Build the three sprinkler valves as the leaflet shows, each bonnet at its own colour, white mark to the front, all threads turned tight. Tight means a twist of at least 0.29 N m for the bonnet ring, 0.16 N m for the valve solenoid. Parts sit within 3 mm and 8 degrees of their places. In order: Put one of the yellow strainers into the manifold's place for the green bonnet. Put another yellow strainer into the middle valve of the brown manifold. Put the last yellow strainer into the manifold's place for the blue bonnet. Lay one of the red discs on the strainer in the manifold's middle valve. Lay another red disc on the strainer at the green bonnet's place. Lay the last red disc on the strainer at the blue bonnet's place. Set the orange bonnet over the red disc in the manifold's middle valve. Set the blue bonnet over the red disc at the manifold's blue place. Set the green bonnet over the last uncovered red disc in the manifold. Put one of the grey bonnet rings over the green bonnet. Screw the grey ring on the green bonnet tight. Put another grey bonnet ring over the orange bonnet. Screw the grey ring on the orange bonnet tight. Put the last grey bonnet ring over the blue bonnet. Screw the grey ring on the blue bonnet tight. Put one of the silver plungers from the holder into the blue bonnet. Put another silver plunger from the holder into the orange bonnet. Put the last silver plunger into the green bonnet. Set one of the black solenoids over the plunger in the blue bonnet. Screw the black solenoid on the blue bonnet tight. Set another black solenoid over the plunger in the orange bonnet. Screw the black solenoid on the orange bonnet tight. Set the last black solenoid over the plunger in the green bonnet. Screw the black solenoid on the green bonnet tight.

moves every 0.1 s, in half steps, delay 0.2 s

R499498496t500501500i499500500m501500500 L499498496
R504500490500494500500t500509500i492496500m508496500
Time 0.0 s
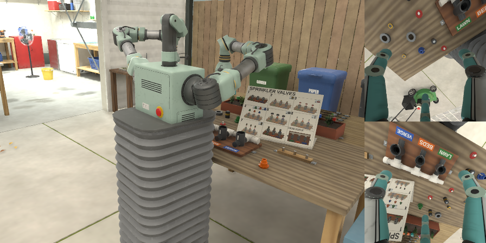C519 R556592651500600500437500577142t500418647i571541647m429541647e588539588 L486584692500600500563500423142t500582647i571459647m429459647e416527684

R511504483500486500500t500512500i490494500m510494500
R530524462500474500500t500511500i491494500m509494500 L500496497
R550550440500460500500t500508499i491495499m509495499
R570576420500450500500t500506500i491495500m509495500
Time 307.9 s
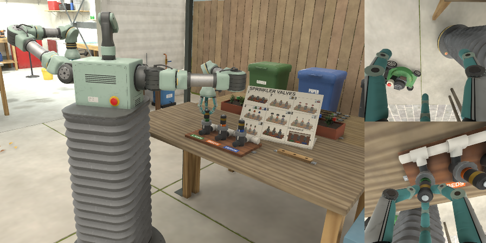C519 R537625658500600500482500402025t500479645i518510645m483510645e562568592 L340584700500600500597500477142t500582647i571459647m429459647e290526652

R501504499500654500500
R501504499500654500500
R501504499499654501500
R501504499499652501500
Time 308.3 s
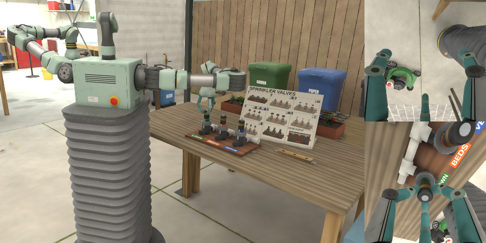C519 R537625658500600501413501451025t500479645i518510645m483510645e562569592 L340584700500600500597500477142t500582647i571459647m429459647e290526652

R500504497499654501500e501498504 Le503498500
R500504497500644500500t500517492i479487488m519487489
R500504497500600500500t500506498i492495497m507495497
R500504497500540500500t500499500i501500500m499500500
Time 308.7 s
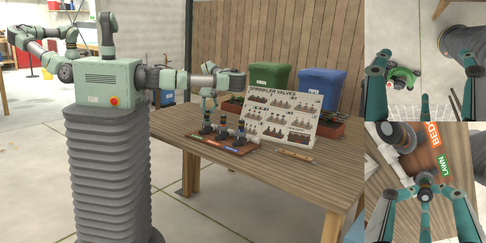C519 R537625658500600500406500535025t500479645i518510645m483510645e562569592 L340584700500600500597500477142t500582647i571459647m429459647e290526651

R500504497499462501500t500498500i502501500m498501500
R500504497499402501500t500497500i502502500m498502500
R500502497500362500500t500497500i502501500m498502500
R500498497500348500500i502501500
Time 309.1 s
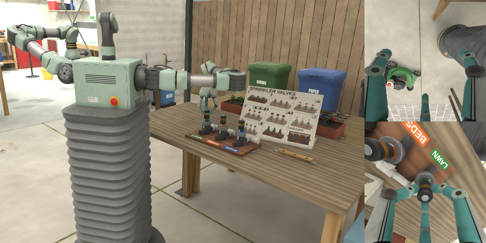C519 R537626658500600500406500533030t500476646i520512646m480511645e562569592 L340584700500600500597500477142t500582647i571459647m429459647e290526651

R499496496500346500500t500499500
R499496496500346500500t500499500i502501500m498501500
R499498499501344501500m497501501
R499498499501344501500t500498501i502501501m497501501
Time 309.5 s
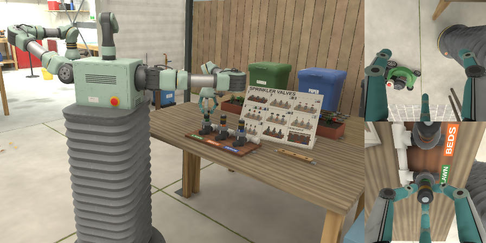C519 R537626658500600500414500449035t500474646i522513646m479512645e562569592 L340584700500600500597500477142t500582647i571459647m429459647e290526651

R499498499501344501500m498501501
R500496497501344499500
R500496497501344499500i501501500m499501500e500492503 Le503500503
R500498497500344500500
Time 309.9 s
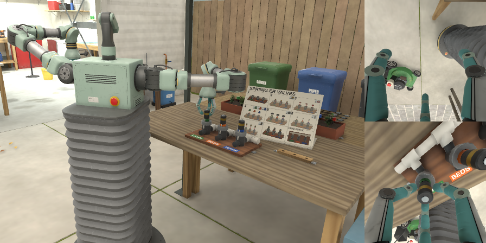C519 R537626658500600500487500401039t500472647i524514647m476513646e562569592 L340584700500600500597500477142t500582647i571459647m429459647e290526651

R499498499500346500500
R499498499500346500500
R499498499501346501500
R499498499500344500500
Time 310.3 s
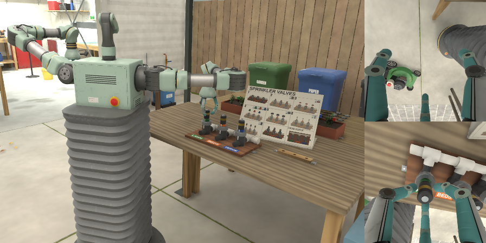C519 R537626658500600500569500427040t500472647i525514646m476514646e562568592 L340584700500600500597500477142t500582647i571459647m429459647e290527651

R500498497500344500500
R500498497500344500500
R500498497500344500500
R499498499500348500500
